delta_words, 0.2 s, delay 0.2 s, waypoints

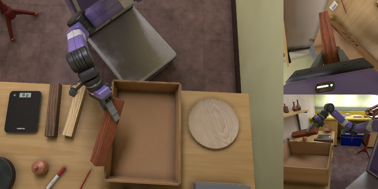R -122 890 143, 34 71 -61, -63 66 42, 48. Camera 1925, 0 97 25, 100 1 0

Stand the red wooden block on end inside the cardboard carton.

R right 19 up 27 near 9 tipaway 3 cw 3 tipright 7 close 10
